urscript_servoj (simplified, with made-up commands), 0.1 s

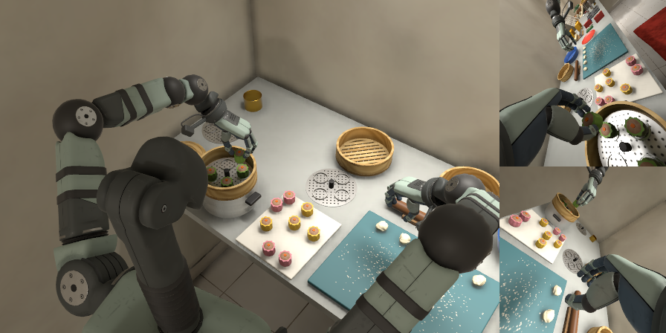R joints 142 21 -9 91 -41 -32 -54, 550 -221 161, 7 12 -99, 50 86 14, 34, tips 13 16 105, 18 63 105, 4 63 105, -11 62 102. L joints 135 31 28 82 8 -52 -84, 558 186 179, 0 0 -100, -27 96 0, 23, tips 13 -21 104, 20 -56 105, 5 -57 105, -8 -35 50. Torso joints 628. Base. Camera -178 -291 1022, 60 36 -72, 46 -89 -7
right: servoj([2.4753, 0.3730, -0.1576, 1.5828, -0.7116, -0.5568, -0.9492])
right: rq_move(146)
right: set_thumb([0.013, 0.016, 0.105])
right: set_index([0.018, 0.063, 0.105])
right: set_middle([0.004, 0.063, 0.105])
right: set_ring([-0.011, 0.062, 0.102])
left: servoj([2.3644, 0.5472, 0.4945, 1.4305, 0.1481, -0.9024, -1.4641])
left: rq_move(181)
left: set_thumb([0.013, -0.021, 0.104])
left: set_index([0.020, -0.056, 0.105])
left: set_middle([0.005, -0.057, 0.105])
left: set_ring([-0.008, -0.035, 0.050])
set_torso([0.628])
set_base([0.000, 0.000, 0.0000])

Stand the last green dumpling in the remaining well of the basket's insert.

right: rq_move(148)
right: set_index([0.017, 0.062, 0.105])
right: set_middle([0.004, 0.062, 0.105])
right: set_ring([-0.011, 0.063, 0.102])
left: servoj([2.2958, 0.5664, 0.4502, 1.2903, 0.1161, -0.9747, -1.5037])
left: rq_move(229)
left: set_thumb([0.014, -0.025, 0.103])
left: set_index([0.020, -0.053, 0.105])
left: set_middle([0.005, -0.056, 0.105])
set_base([0.000, 0.000, -0.0002])
